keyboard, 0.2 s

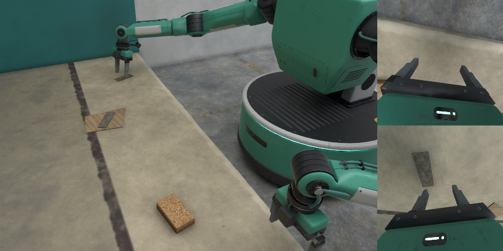R -354 640 1408, -14 97 -18, 77 -1 -64, 62. L 241 602 404, 0 100 0, 41 0 -91, 110. Camera 696, 0 57 82, 100 0 0

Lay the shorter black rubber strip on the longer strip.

R> f13 w31 k1 e3 j1
